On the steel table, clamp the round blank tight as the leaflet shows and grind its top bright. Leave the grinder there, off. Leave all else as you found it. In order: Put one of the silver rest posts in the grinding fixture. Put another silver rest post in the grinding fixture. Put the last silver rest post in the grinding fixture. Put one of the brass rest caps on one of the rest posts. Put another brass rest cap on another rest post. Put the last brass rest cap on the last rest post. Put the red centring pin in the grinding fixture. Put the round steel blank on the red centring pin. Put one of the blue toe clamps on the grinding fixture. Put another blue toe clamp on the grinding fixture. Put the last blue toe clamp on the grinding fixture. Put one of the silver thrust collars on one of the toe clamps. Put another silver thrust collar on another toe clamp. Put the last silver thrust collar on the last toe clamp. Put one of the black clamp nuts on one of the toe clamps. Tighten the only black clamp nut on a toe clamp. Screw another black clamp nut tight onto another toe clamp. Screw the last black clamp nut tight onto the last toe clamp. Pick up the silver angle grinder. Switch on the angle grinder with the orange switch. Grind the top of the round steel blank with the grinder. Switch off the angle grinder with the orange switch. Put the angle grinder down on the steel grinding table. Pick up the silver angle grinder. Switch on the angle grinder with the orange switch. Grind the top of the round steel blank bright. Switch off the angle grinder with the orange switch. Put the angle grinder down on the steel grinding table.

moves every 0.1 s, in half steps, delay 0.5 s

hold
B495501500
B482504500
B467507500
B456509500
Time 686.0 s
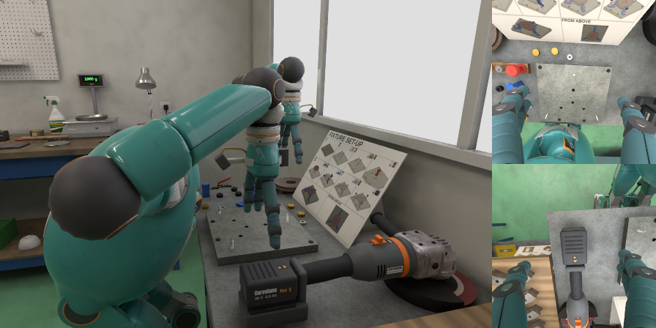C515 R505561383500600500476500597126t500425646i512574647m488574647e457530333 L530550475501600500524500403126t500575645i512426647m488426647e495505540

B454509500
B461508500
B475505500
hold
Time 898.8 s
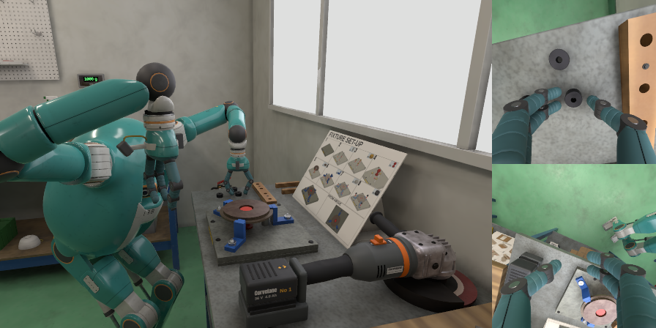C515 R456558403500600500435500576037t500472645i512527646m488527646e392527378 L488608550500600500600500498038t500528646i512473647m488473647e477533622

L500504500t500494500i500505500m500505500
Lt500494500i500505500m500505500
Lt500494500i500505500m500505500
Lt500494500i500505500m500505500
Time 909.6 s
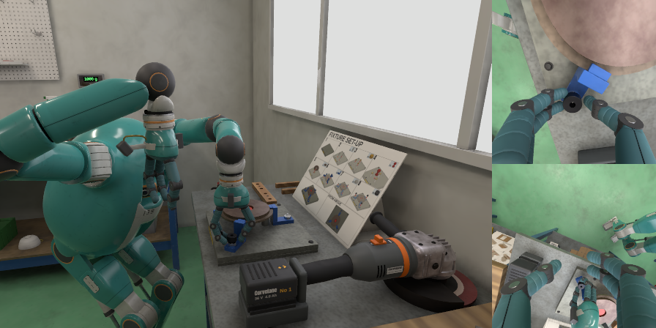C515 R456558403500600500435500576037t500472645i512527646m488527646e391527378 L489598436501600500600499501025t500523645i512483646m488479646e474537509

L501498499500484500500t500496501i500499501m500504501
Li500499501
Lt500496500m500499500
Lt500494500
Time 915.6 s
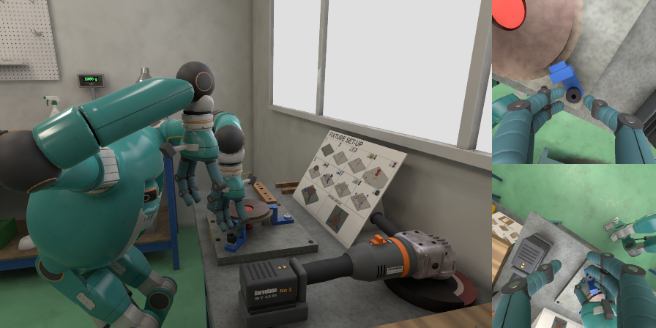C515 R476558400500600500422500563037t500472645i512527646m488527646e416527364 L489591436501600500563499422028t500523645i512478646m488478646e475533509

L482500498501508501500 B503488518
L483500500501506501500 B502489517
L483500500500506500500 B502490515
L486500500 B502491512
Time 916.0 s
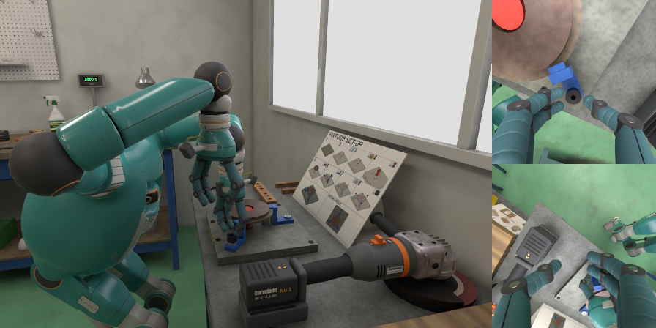C515 R484558400500600500418500557037t500472645i512527646m488527646e426527360 L489591436501600500563499422028t500523645i512478646m488478646e475533509

L489500500499504501500 B502492510
L492500500 B501494509
L494500500500502500500 B501496506
B501498504
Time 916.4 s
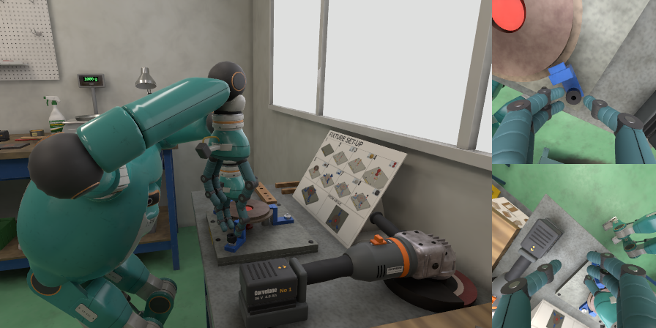C515 R490558401500600500415500553037t500472645i512527646m488527646e435527357 L489591436501600500563500422028t500523645i512478646m488478646e475532509

hold
L500500500
hold
hold
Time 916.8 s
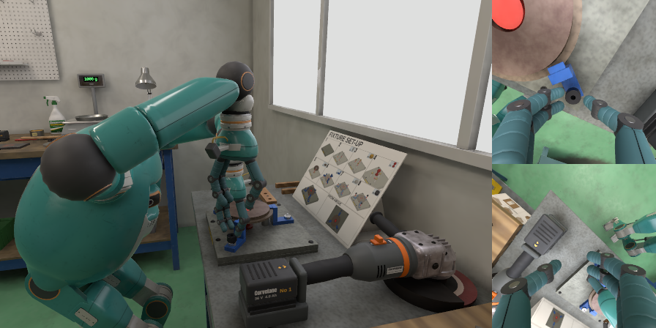C515 R493558401500600500414500550037t500472645i512527646m488527646e440527356 L489591436501600499563499423028t500523645i512478646m488478646e476532510

hold
hold
hold
L500502500500494500500
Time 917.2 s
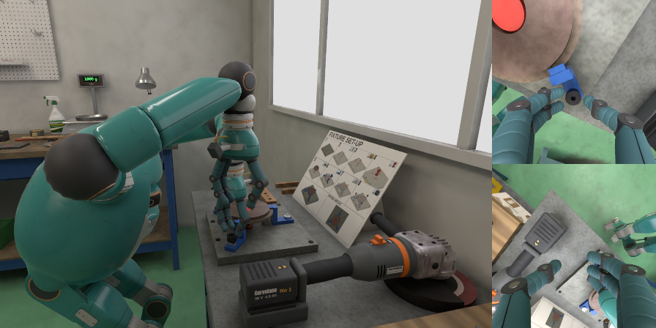C515 R494558401500600500413500550037t500472645i512527646m488527646e441527355 L489591436501600500563499423028t500523645i512478646m488478646e476532510

L499506499500468500500
L497512497500440500500
L496516498501424501500
L496518498501418501500
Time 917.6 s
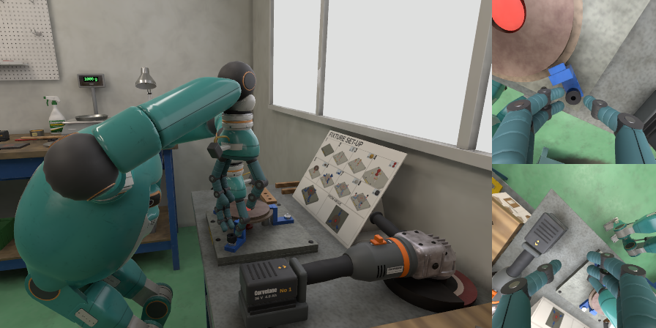C515 R494558401500600500413500550037t500472645i512527646m488527646e441527355 L489591436501600500563499423028t500523645i512478646m488478646e476532510

L497518497500420500500
L493516501500428500500
L478508518500456500500
L464502526
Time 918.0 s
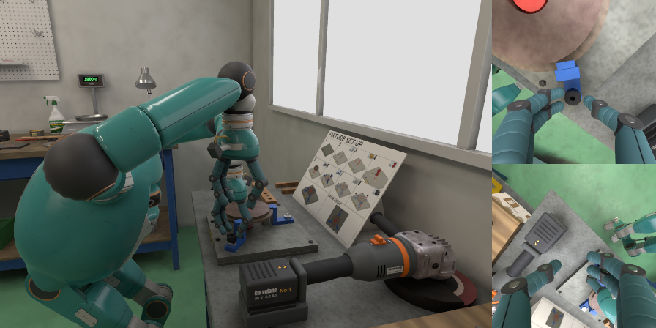C515 R494558401500600500413500550037t500472645i512527646m488527646e441527355 L489593436501600500584499446028t500523645i512478646m488478646e476532509

L468502486500498503500
L489502442t500493499
L527502438t500489498
L559502477t500486498
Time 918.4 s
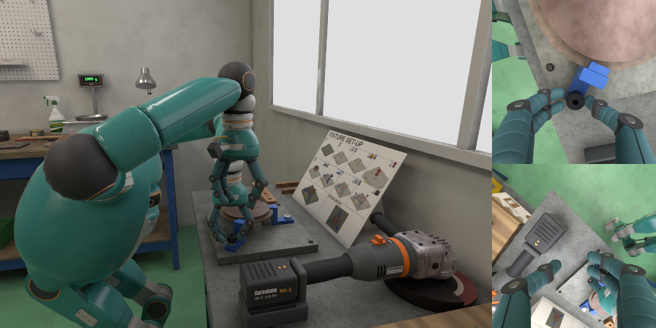C515 R494558401500600500413500550037t500472645i512527646m488527646e441527355 L487597436501600500600499498029t500524645i512478646m488478646e475531509

L553500538t500495499
L515500574t500501500
L472500560i500510498
L439500520i500508499m500507499
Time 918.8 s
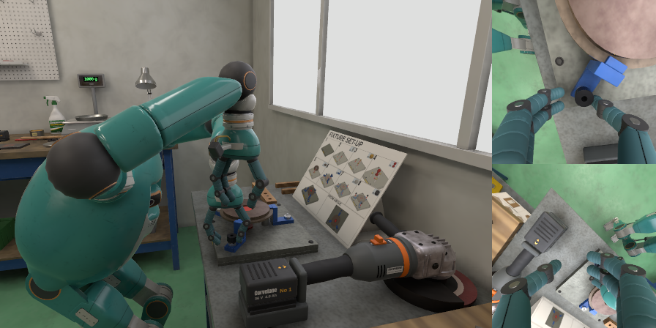C515 R494558401500600500413500550037t500472645i512527646m488527646e442527355 L487597430500600500600500501030t500525646i512478646m488478646e473533503

L447500465i500502500m500506499
L485500432m500502500
L527500436t500493499
L557502479t500488498
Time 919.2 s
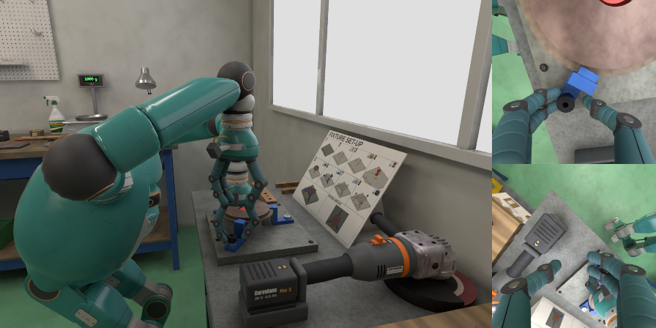C515 R493558401500600500413500550037t500472645i512527646m488527646e441527355 L491597439499600500600501501032t500521645i512474647m488470648e476533510

L553500538t500495499
L516500573t500499500
L473500559t500501500i500510498
L440502521i500508498
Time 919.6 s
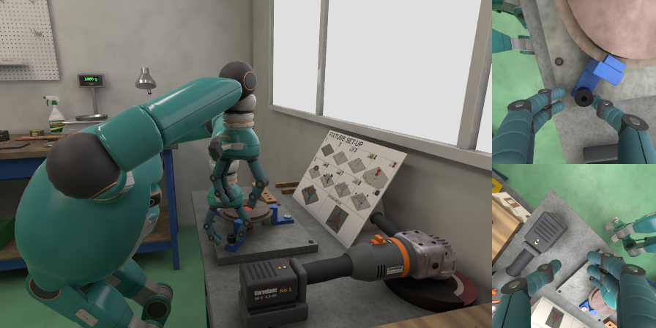C515 R494558401500600500413500550037t500472645i512527646m488527646e442527355 L487597430500600500600500501031t500526646i512478646m488478647e473533503

L447500465i500502500m500506499
L485500432m500502499
L524502436t500493499
L557502479t500488498
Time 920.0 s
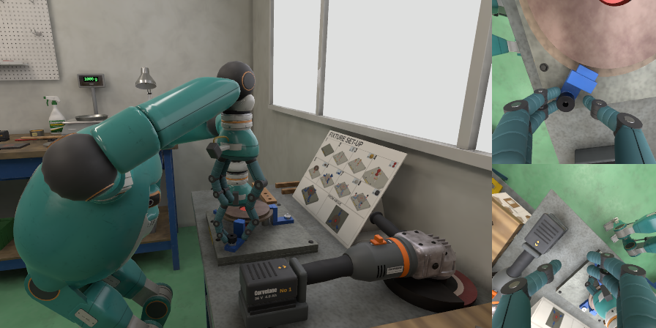C515 R493558401500600500413500550037t500472645i512527646m488527646e441527355 L491597439499600500600501501032t500522645i512475647m488470648e476533510

L553500538t500496499m500499500
L516500573t500499500
L473500559t500501500i500510498
L440502521i500508498m500507499
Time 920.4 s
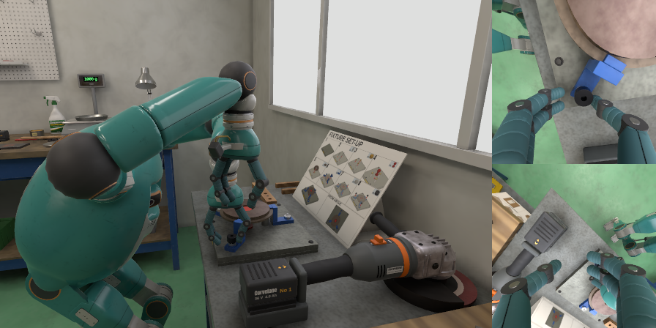C515 R494558401500600500413500550037t500472645i512527646m488527646e442527356 L485597432500600500600500501034t500529646i512478647m488479646e474532507

L447500465i500502499m500506499
L485500432m500502500
L524502436t500493499
L557502479t500488498
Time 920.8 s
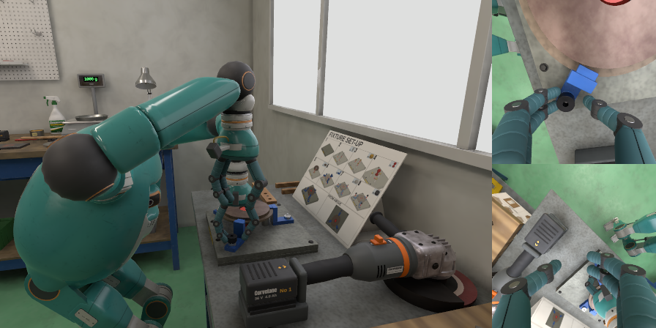C515 R493558401500600500413500550037t500472645i512527646m488527646e441527355 L491597439499600500600501501033t500522645i512475647m488470648e476533510

L553500538t500496499
L516500573t500499500
L473500559t500501500i500510499
L440502521i500508499e505476526
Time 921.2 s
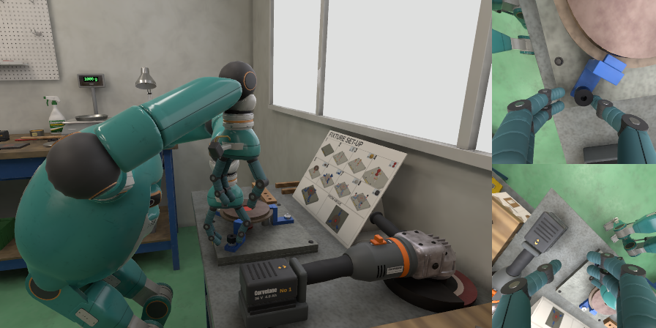C515 R494558401500600500413500550037t500472645i512527646m488527646e442527355 L487597430500600500600500501031t500526646i512478646m488478647e473533503

L447500465i500502500m500506499e482490467
L478500433m500502499e469508433
L485502437t500493499
L485502473t500487498
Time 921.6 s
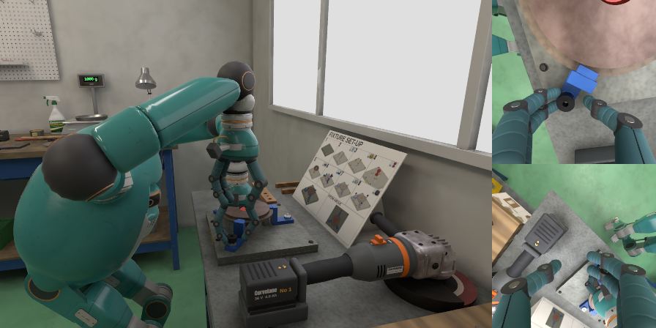C515 R493558401500600500413500550037t500472645i512527646m488527646e441527355 L491597439499600500600501501032t500522645i512475647m488470648e476533510

Lt500491498
Lt500498499
Lt500501500
Lt500502501
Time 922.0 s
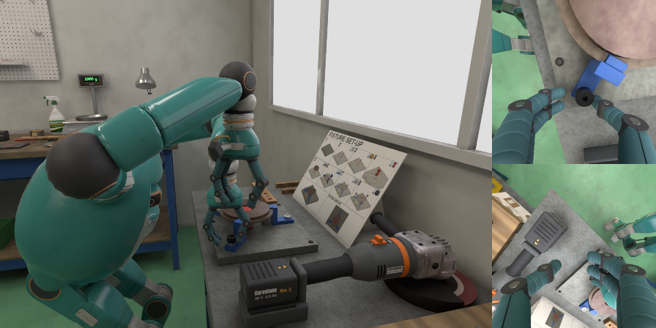C515 R494558401500600500413500550037t500472645i512527646m488527646e442527355 L483597431500600500600500501032t500528646i512479647m488479646e473532504

L521500499t500502501
L561500500
L567500522
L535500560
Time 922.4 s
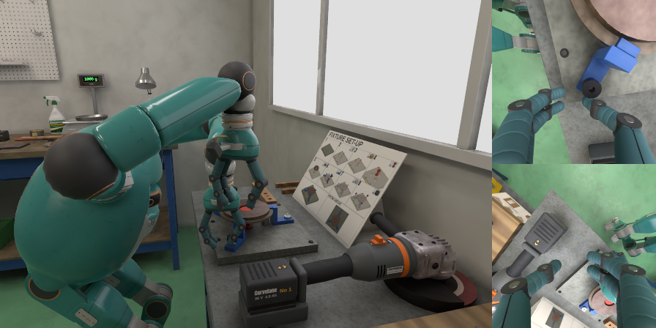C515 R494558401500600500413500550037t500472645i512527646m488527646e441527355 L483597430500600500600500501025t500521645i512479647m488479646e473532503

L494500569
L449500543i500513498m500502500
L439500491i500505499m500508499
L462500442i500501500
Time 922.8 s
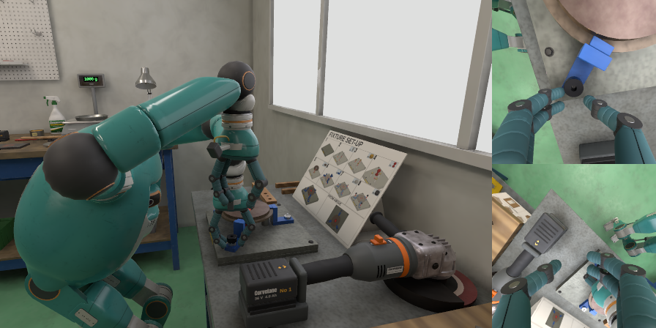C515 R494558401500600500413500550037t500472645i512527646m488527646e441527355 L491597430499600500600501501029t500523646i512475647m488478646e472533502

L505502429m500501500
L544504453t500489498
L562500510t500492498
L537500562t500498499
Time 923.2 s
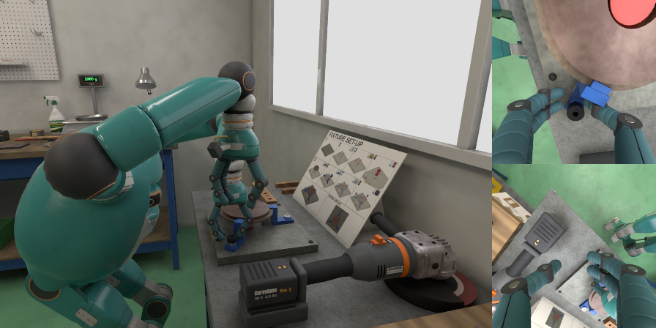C515 R494558402500600500413500550037t500472645i512527646m488527646e442527355 L485597439500600500600500501030t500526646i512479647m488477647e477530512

L494500572
L449500543i500512497
L439500491i500504499m500508498
L463500441m500503499
